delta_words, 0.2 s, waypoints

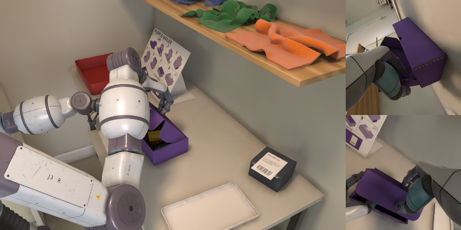R -81 595 873, -7 100 -3, 86 7 51, 50, tips 21 23 153, 30 93 154, 6 94 154. L -127 664 982, 80 16 58, -59 2 81, 34, tips 22 -24 153, 29 -78 154, 7 -80 153. Base. Camera 779, -1 58 82, 100 1 0

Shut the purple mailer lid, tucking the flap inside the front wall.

R down 2 tipaway 0 close 2t500502500i500500500m500499500 L right 0 tipaway 0 open 27t500509500i500485501m499473498 B500500500
